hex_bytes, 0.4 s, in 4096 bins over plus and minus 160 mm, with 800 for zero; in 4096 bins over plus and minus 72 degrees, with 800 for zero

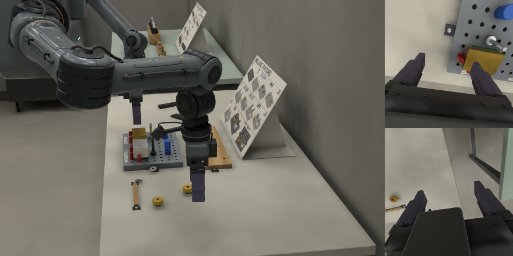R 0 594 1179, 0 100 0, 4 0 -100, 94. L -225 711 2001, -1 100 0, 12 0 -99, 87. Base. Camera 793, -1 35 93, 100 2 0

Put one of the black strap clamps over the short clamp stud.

8008008008008008000007F13258A480080080013B800800800
